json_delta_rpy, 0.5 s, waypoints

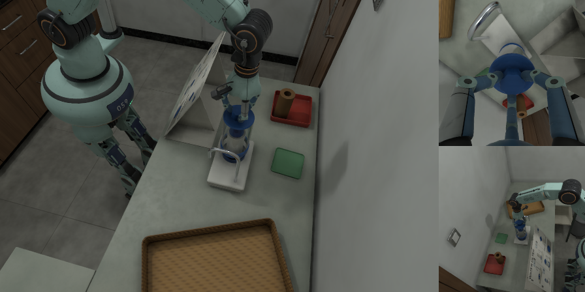R 573 -12 254, -1 -1 -100, -49 87 0, 36, tips 0 -25 146, 23 13 146, -23 13 145. Base. Camera 712 -509 828, -21 52 -83, 91 41 3

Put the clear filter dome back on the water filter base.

{"arm": {"position": {"x": -1.1, "y": -0.4, "z": -18.0}, "rotation": {"roll": 0.0, "pitch": -0.1, "yaw": 0.0}, "grip": 0.15, "thumb": {"thumb_x": 0.0, "thumb_y": 24.2, "thumb_z": -12.0}, "index": {"index_x": -30.1, "index_y": -18.7, "index_z": -20.0}, "middle": {"middle_x": 30.1, "middle_y": -17.8, "middle_z": -19.3}}, "base": {"forward": 0.0, "left": -0.1, "turn_left": 0.0}}
